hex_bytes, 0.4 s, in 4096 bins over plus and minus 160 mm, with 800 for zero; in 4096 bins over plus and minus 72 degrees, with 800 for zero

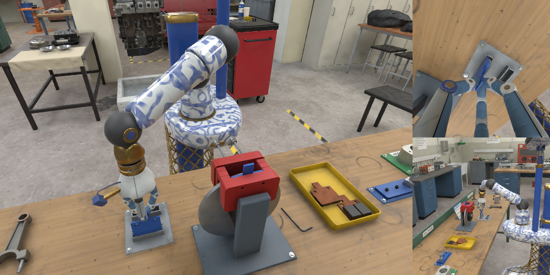R -168 513 403, 2 100 -5, -28 6 96, 0, tips 0 -11 145, 4 4 145, -5 4 144. Base. Camera 608, -1 56 83, 100 1 0

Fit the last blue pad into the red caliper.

78C7CB4E67FC7FA6DDB17800800800800800800800800800800800800
